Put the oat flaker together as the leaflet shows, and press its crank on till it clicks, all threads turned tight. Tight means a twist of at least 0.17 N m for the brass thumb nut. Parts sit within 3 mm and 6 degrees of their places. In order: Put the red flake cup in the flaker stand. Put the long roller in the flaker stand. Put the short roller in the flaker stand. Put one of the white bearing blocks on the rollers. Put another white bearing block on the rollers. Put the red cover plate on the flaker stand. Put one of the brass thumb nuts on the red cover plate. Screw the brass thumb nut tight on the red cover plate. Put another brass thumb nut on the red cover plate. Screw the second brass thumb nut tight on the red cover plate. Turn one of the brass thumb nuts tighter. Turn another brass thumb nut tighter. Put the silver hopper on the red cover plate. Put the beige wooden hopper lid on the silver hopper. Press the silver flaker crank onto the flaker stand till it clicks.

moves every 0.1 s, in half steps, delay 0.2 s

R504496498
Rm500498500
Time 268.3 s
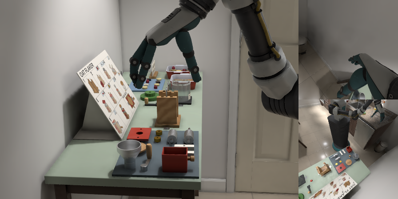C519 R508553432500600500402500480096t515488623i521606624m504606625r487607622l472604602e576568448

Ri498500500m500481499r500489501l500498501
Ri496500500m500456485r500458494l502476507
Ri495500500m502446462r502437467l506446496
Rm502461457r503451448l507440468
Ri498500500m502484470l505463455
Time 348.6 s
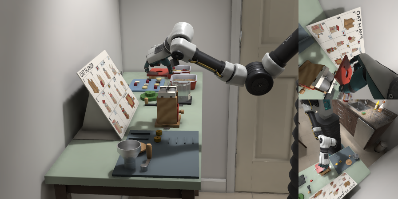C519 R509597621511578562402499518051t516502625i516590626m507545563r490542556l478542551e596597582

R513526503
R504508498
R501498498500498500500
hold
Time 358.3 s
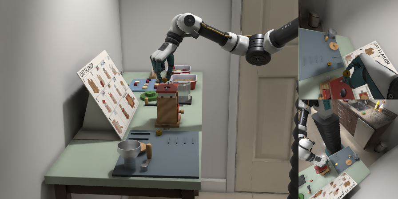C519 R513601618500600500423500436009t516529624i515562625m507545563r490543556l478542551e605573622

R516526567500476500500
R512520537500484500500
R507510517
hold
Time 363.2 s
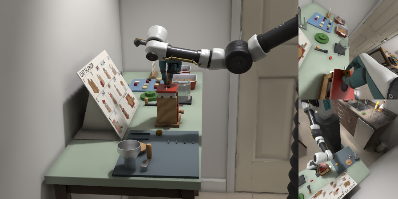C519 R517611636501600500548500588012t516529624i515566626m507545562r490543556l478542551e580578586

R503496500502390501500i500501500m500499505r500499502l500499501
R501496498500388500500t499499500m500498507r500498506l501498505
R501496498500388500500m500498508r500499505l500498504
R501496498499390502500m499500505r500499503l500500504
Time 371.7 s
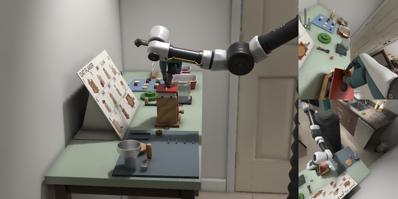C519 R517611636500600500551500586010t515530624i515564625m507545563r490543556l478542551e580579586

R504496498500426500500
R504496498500404500500
R503496500500394500500t500498500m500499503r500499502l500499502
R501498498500390500500m500499507r500499506l500499503
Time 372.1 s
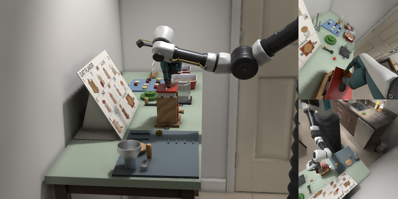C519 R517611636500600500515500599014t515527624i516567625m507545563r490542556l478542551e588586590

R501496498500388500500m499499507
R503496497499388502500m499500506r500499503l501498503
R503496497499388502500m500500502r500499503l501498503
R503496497499388502500m500500502r500500502l501499503
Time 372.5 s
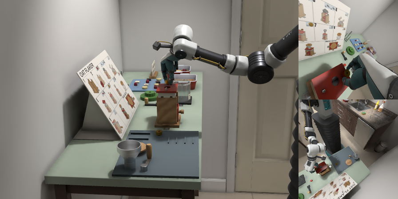C519 R517611636501600501452499588015t515525624i516568625m506543570r490541562l478541554e602591601

R503496497497388500500m500500502r500501503l501499502
R501494496497396500500m500500502r500500502l500500502
R500494497497406500500m500500502
R498494499499414502500l500500501
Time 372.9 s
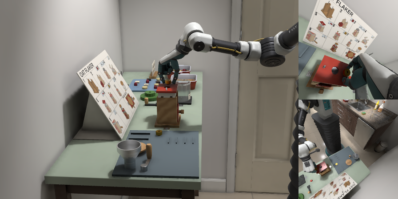C519 R518611636501600501405500530015t515525624i516568625m506543573r491540565l479538557e619582622

R499496502499416502500i499500500l500500501
R500496503499418502500
R502496501497416500500t500505500i500496500
R501496498498414499500
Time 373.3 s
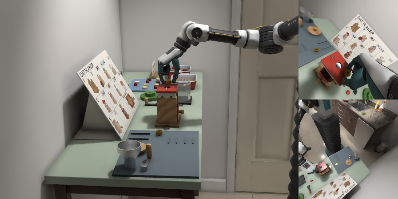C519 R517611636500600501406500465016t515525624i515568625m506543574r491540566l479539559e617571629

R500496494500416500500i500501500
R501496493500444500500t500504500i500501500
R504496495502480501500t499500500i500498500
R506496500502530501500t500507498i501491498m500500499l500501500
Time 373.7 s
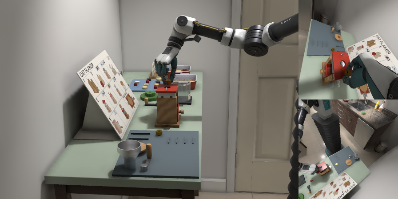C519 R517611636500600499436500423012t516529625i515568625m506543574r491540566l478539559e601570621

R504496501502568501500t501514496i502485496m500500497r500500497l501501498
R504496498500586500500t501517495i502483495
R503496497500590500500t502515495m500500497r500500497l501501497
R503496497500588500500m500500497r500500497
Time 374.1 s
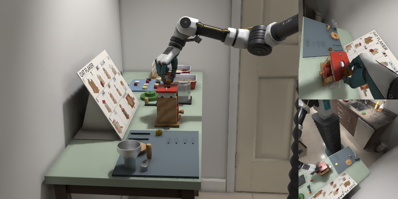C519 R517611636500600500418500443008t514531624i516565625m506543572r491540564l479539558e609571625

R500494497502586501500m500500497l500500498
R500496497502586501500m500500497r500500497l500500498
R500496497502592501500t503515496m500500497l500500498
R501496498502602501500m500500497r499500497l500501498
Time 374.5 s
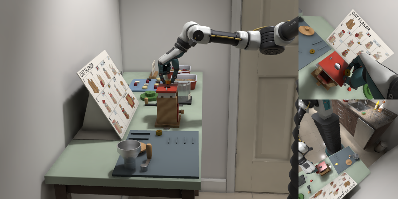C519 R517611636500600500400500505008t514531624i515564625m507543568r491540560l479540555e621574629

R501496498502608501500
R501496498500612500500t503516495m500500497r500501498l500501498
R501496498501614498500
R501496498501612498500
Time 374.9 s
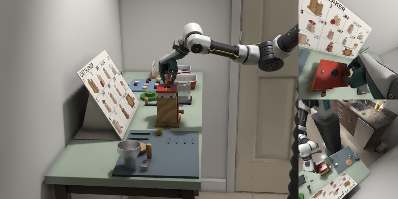C519 R517611636499600499428500569008t515531624i515564625m507544565r490540557l478541552e612588613

R501496498501612498500m500501499r499502499
R503496500501614498500
R503494500501610498500
R503494500501604498500
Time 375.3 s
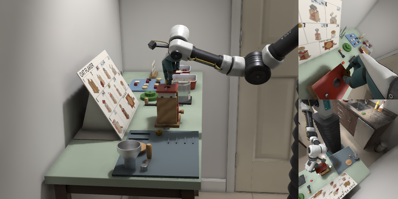C519 R517611636499600499486501599008t515531624i515564625m507544563r490542556l478541551e598591597

R503494500501592498500
R504494498501558498500
hold
hold
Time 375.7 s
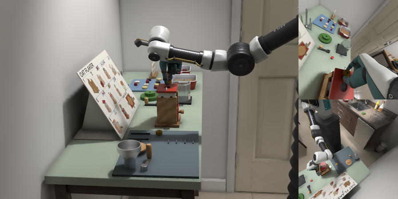C519 R517611636500600500550500586008t514531624i515564625m507544563r490542556l478541551e581579587

Rt503515495i502486495r500501500
Rt501508498i501493498
R501496498500494500500t499500500i500501500r500499500
R501496498500464500500t500498500i500503500r500499500
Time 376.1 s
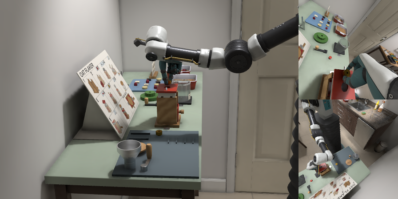C519 R517611636500600500554500584009t515530624i515563625m507544563r490543556l478541551e578576586

R503496497500432500500t500497500i500503500
R504496498502408501500i500502500
R503496500502396501500
R503496500500390500500t500499500m500499503r500499502l500499501
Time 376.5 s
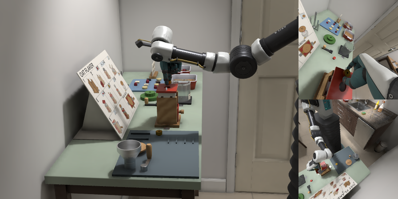C519 R517611636500600500519500598014t514527624i515567625m507544563r490542556l478541551e587586590

R503496497500388500500m500499506r500499504l501497503
R503496497499388502500m500500506l500498505
R501496496499388502500m500500506
R501496498497388500500t501499500m499500505r500500502l500500503
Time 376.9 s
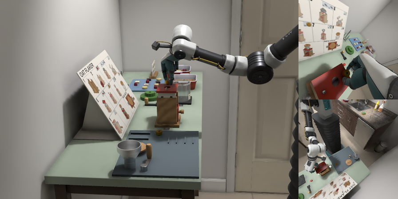C519 R517611636500600501446499584015t514526624i515568625m507543568r490541560l478539554e606591605

R501496498497388500500r500500502l501501503
R501494498497396500500m500500502r500500502l501500502
R500494497499406502500m500500502r500500502l501500502
R500494497499412502500r500500502
